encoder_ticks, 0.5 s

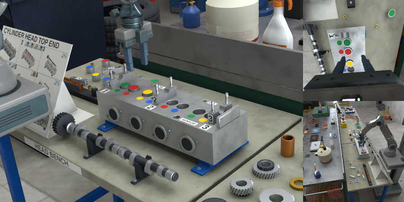R joints 16 26 -20 119 15 37 44, 424 -232 197, 0 0 -100, 100 0 0, 50. Torso joints 601. Base. Camera -470 -1262 712, 61 67 -43, 71 -70 -9
2228,2347,1819,3401,2217,2470,2546,50,601,0,0,2048

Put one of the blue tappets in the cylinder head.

2035,2329,1827,3417,2203,2469,2755,50,601,0,0,2048
